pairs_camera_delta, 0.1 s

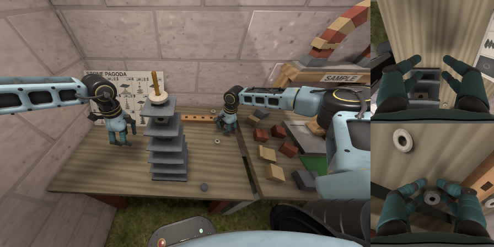R 218 25 692, 4 65 76, -50 -64 58, 19, tips 19 -20 130, 19 15 129, -19 25 131, -19 -25 131. L -233 57 497, 0 68 73, 4 -73 68, 40, tips 18 28 131, 19 -28 131, -19 -28 131, -19 28 131. Base. Camera 1252, 0 -68 -74

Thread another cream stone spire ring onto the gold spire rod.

R: position x=-11 y=-21 z=-40 rotation rx=-0.1 ry=-0.3 rz=-0.4 grip=-19 thumb thumb_x=+0 thumb_y=+12 thumb_z=-5 index index_x=+0 index_y=-17 index_z=-8 middle middle_x=+0 middle_y=-28 middle_z=-11 ring ring_x=+0 ring_y=+28 ring_z=-11 | L: position x=+0 y=+0 z=+0 rotation rx=+0.0 ry=+0.0 rz=+0.0 thumb thumb_x=+0 thumb_y=+1 thumb_z=+0 index index_x=+0 index_y=+0 index_z=+0 middle middle_x=+0 middle_y=+0 middle_z=+0 ring ring_x=+0 ring_y=+0 ring_z=+0 | base forward=+0 left=+0 turn_left=+0.0
